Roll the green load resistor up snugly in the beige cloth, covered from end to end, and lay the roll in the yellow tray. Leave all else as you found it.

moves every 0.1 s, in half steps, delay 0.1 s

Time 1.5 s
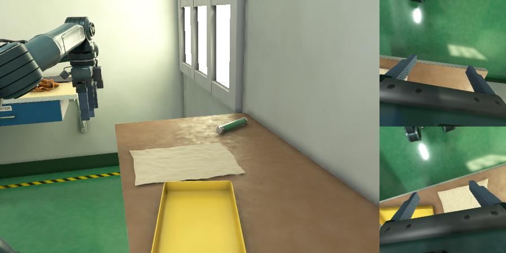C518 R433567479501600500485500599110e422526406 L413589560500600500485501599110e343546587

hold
E490503
E464509
E432517
E405524
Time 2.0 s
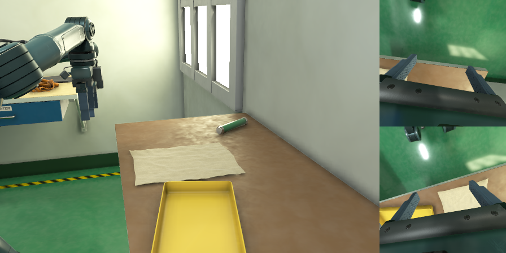C518 R433567479501600500485500599110e422526406 L413589560500600500485501599110e343546587

E396526
E408523
E438516
hold
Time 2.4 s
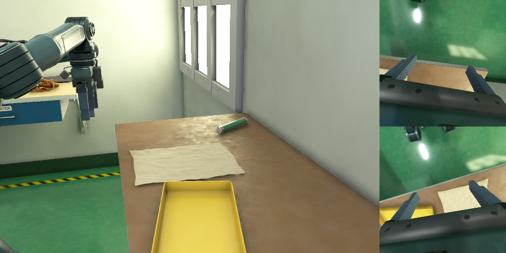C518 R433567479501600500485500599110e422526406 L413589560500600500485501599110e343546587

hold
hold
hold
hold
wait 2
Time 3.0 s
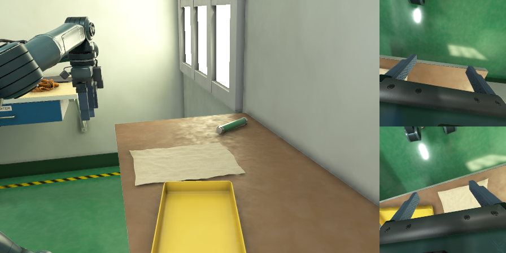C518 R433567479501600500485500599110e422526406 L413589560500600500485501599110e343546587

B505502501
B515506502
B527510503
B537514505
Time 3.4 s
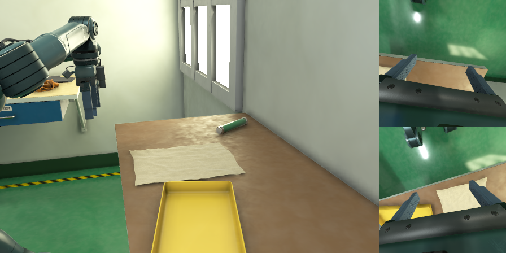C518 R436567481501600500485500599110e425526407 L416589562501600500485500599110e345546589

B546518507
B553521507
B557522507
B559522508
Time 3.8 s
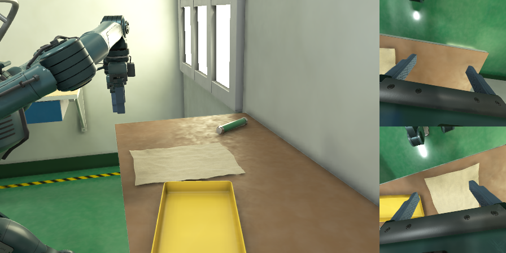C518 R455567495501600500483500598110e444526419 L434589575500600500483500598110e361546600

B557522508
B553521507
B546518506
B538515506
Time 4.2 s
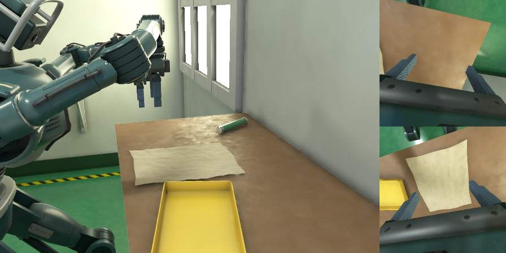C518 R477567511500600500480500598110e468526436 L454590591500600499480501598110e381546614

B528511504
B517506502
hold
hold
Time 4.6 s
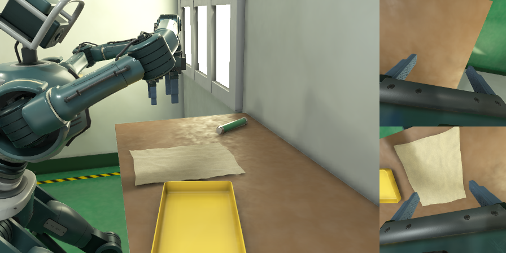C518 R487567518500600500479500598110e480526444 L463590598500600499479501598110e391546621

hold
hold
hold
hold
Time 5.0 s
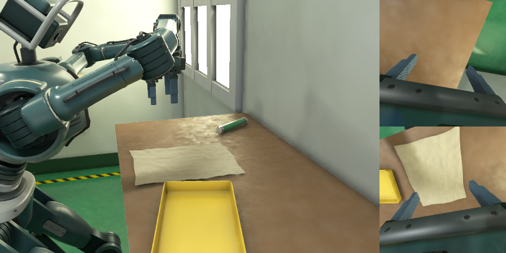C518 R486567518501600500479500598110e480526444 L462589597500600500479500598110e391546621

R498506484500510500460 L514500498502496498460
R498512464502520502460 L534502494502492494460
R499522436504536504460 L562504488504486488461
R497528416506550504460 L582506485508480484500
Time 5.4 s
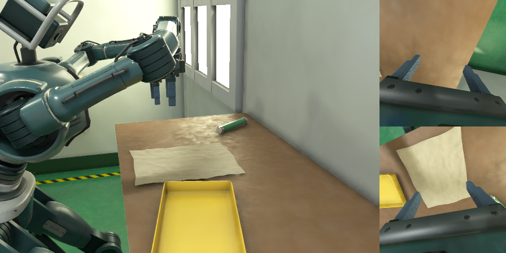C518 R486569512500600501490499600095e481527440 L467590596503600501475500597091e394544621

R495534402506558504460 L598506483510476482500
R493536396506562506460 L606506481510474480500e574468475
R495536394506564506460 L610506481510474478500e576470469
R495536394506562506462 L610506481510474478500e580478463
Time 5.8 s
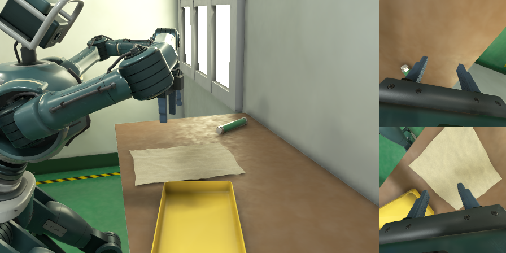C518 R485578487498600508540494591054e480532409 L492591592518598511455498590066e413537615

R495536394506562508500 L612506483510472478500e582484457
R495536394506564510500 L612504483510472476500e580488453
R495536394504562512500 L608508483508474476500e578496449
R493536394504562512500 L606514483508474478500e576504445
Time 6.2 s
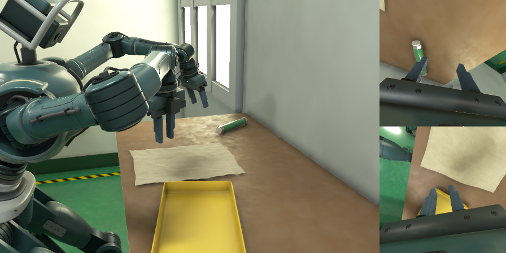C518 R483586464497599514578494562025e468539384 L516593588529593523438501578066e431534604

R495536398504560510500 L598522485508478480500e570512445
R497532408504554510500 L584528487506484484500e560518448
R497522430502540508500 L560526492504490488500
R498514456500526504500 L538518496
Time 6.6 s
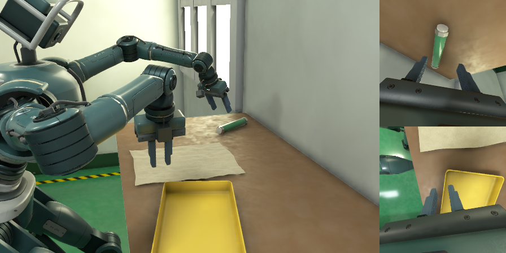C518 R482592446496598519596499529025e455547370 L533598585535588530429504570066e442537595

R500508478500514502500 L518510500500498498500
R500502494
hold
hold
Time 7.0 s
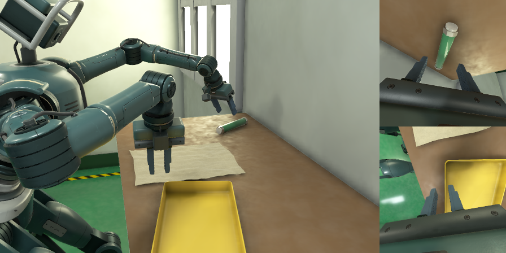C518 R482594442496598520598500521025e449550366 L536600585536588531428505569066e446539592

R500500500 L506514504
L514530510500502500500
L520546514
L524554516500502500482
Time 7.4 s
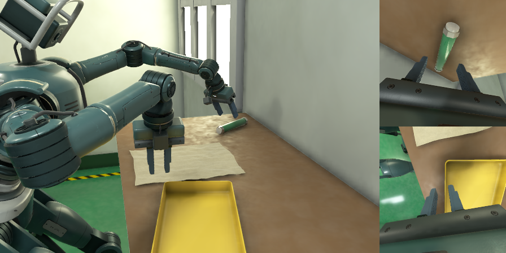C518 R482593442496598519598500521025e449550366 L539606587537588531429505570066e448543591

L522552516
L518542516
L512528510
L508516506
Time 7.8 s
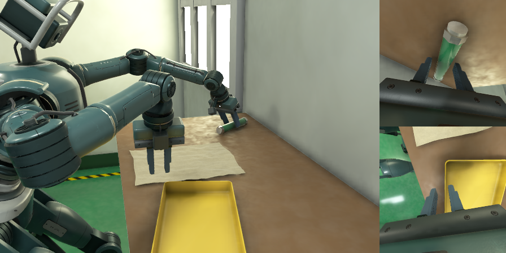C518 R482593442496598519598500521025e449550366 L542615590537588531429505570048e450549589

L504508502
hold
hold
L500498500500500498460
L500498500500500498460
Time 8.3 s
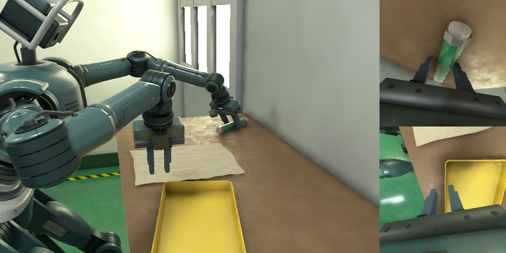C518 R482593442496598519598500521025e449550366 L543616590537588531429505570048e451550588

L500500502500500500460
L500500500500500500466
hold
hold
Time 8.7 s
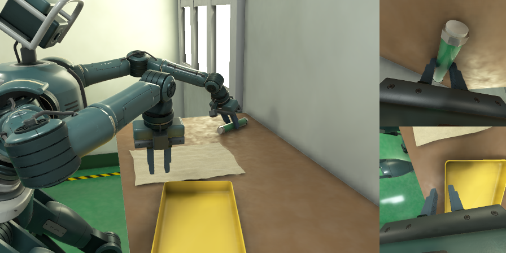C518 R482593442496598519598500521025e449550366 L543616590537587531429506570031e451550589

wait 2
L498490498e500486498
L494476494500502502500
L486454480500510504500
L476442468500520508500
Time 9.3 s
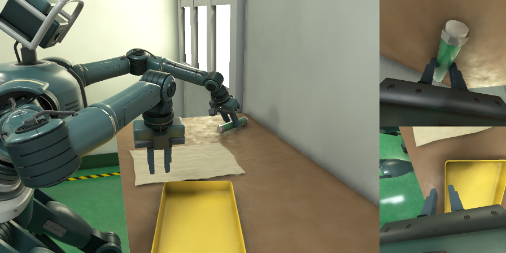C518 R482593442496598519598500521025e449550366 L543614589537588530430505571031e450548589

L464452454500534512500
L456472440500546516500
L451486434498552516500
L447494430498554516500e482486518
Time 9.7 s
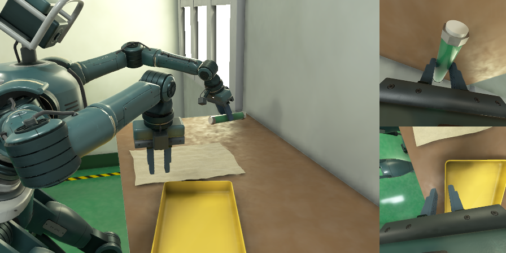C518 R482593442496598519598500521025e449550366 L534604578536591520453499588031e444541594

L445498428498556516500e484488514
L447500428498554514500e486494512
L447498428498556510500e486498514
L447498428496556508500e486500514
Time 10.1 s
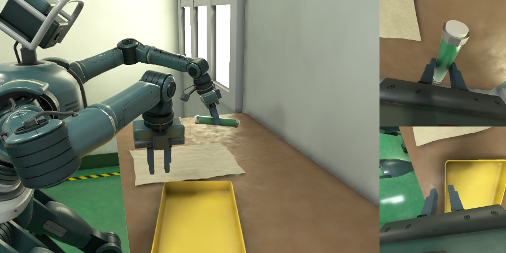C518 R482594442496598519598500521025e449550366 L524604564531595506488498599031e441540597

L447498428494556506500e486500514
L447500428494556504500
L447498428494556502500
L445498430492556502500
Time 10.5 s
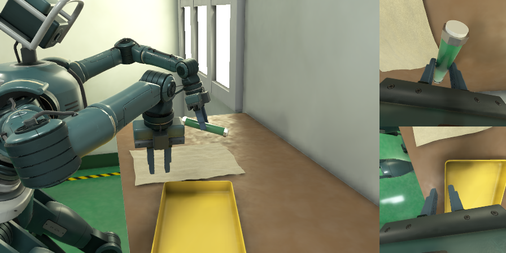C518 R482593442496598519598500521025e449550366 L512603548527596490531501595031e439540600

L447498432492556500500
L447498428492556496500
L447500428490554492500e500508502
L447498428488554490500e500508502
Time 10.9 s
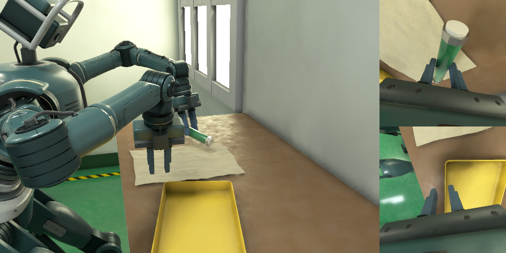C518 R482593442496598519598500521025e449550366 L499603530519594473572505570031e438543601

L447498430488554488500e504514500
L447502432488552488500e508518496
L449512434490546490500
L454522440492538492500
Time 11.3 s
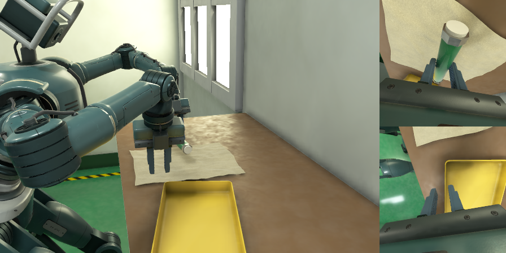C518 R482594442496598519598500521025e449550366 L487604514514590458593502536031e440547600

L466526456494524494500
L478524474496510498500
L490514488
L498504496500500500500
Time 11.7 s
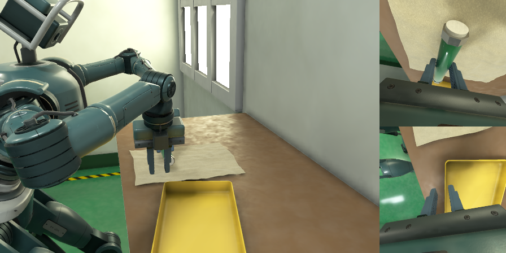C518 R482593442496598519598500521025e449550366 L481609506510588453598500521031e442550599

hold
hold
L500506500
L500516500
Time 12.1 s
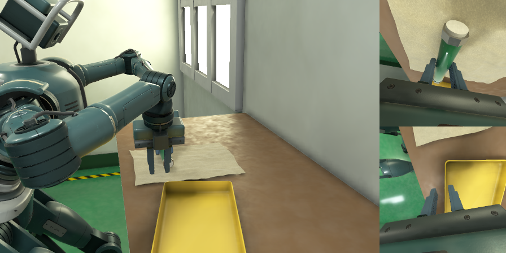C518 R482593442496598519598500521025e449550366 L480609505510588453598500521031e443550599

L500524502
L500526502
L500520500
L500512500500500500514
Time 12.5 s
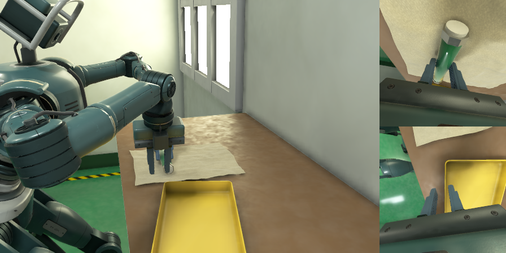C518 R482593442496598519598500521025e449550366 L480615506510588453598500521031e443553598

L500506500
hold
hold
hold
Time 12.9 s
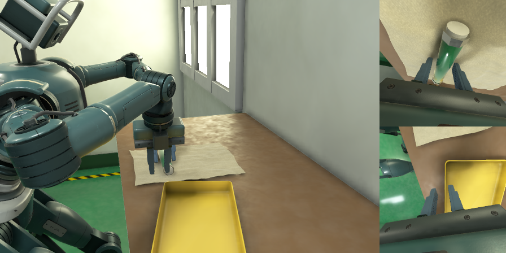C518 R482593442496598519598500521025e449550366 L480616505510588453598500521045e443554598

hold
hold
R490508518 L500486500e500488498
R480516540 L496474504504500500500e498478500
R468526564 L482462514512500502500e496464498
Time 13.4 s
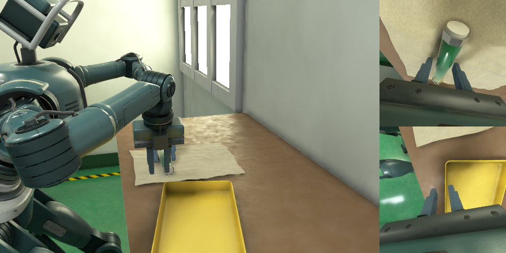C518 R481594443496598519598500521025e450550366 L481615505510588453598500521045e443553598

R457534582 L466456526522500504500e494450494
R453536588e566480557 L446470540532500506500e490448496
R455536586e567480567 L432492549534500508480e488458500
R461536580e565486573 L430510549526500506500e480476512
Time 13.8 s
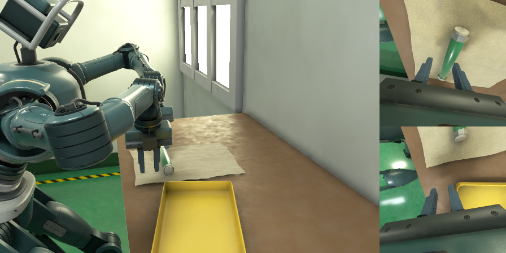C518 R473601460496598519598500521025e462546376 L473607511507594468598500521045e442543598

R465538578 L432520547516500504500e472492524
R471540568 L440528538
R476540556 L452530528
R486532534 L470528516
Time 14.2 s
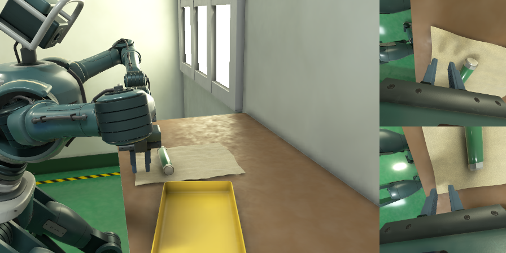C518 R465610476496598519598500521025e475544392 L458611521505598480598500521025e436541602

R494524514 L486520506
R498514504 L496512500
hold
hold
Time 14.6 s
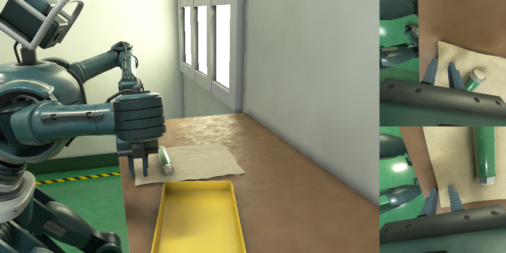C518 R463615481496598519598500521025e479547398 L454615523504598480598500521025e434543605

hold
R500504500 L500504500
R500514500 L500512500
R500516500 L500516498
R502512500 L500512498
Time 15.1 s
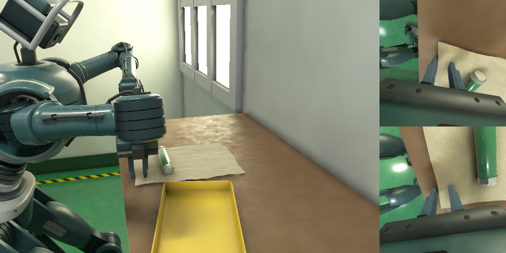C518 R463616481496598519598500521025e480547399 L454617523504598480598500521025e434544605

R500508500 L500506500
L500506500
R500506500500500502475 L500506500500500500490
L500506500500500500490
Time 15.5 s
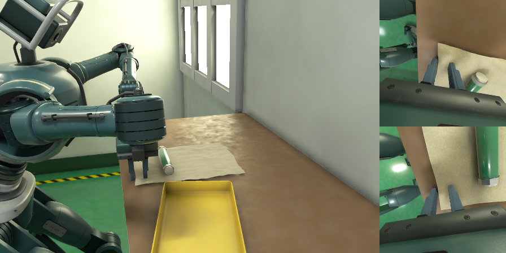C518 R463617481497598519598499521025e480548399 L454618522505598480598500521025e435545604

R500504500 L498506500500500502490
L496504500500500502493
L498504500500500502494
R498506498
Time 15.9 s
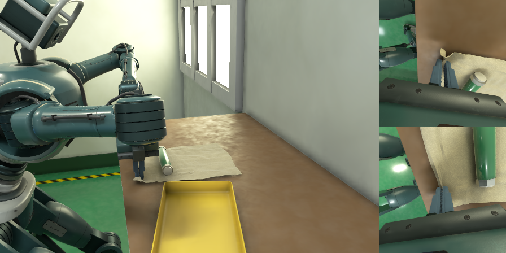C518 R464617482496598520598499521002e480548399 L454618522505598480598499521003e435545604

L498506502
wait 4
R498504498
hold
R500506498
hold
hold
hold
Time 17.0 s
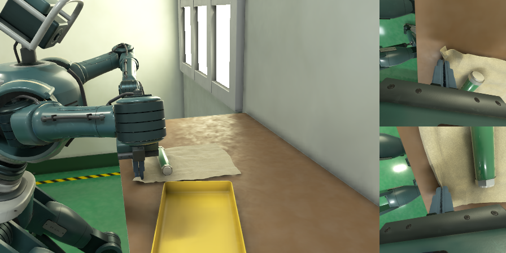C518 R464617481496598520598500521002e480548399 L455617522505598480598499521002e435545604

hold
hold
hold
hold
hold
R500504498
hold
R500506498
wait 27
R502494498 L498496502
R504482498498500502500 L502484502
R514468502498500506500 L512470504500500506500
R522458504498500510500 L522458506500500510500
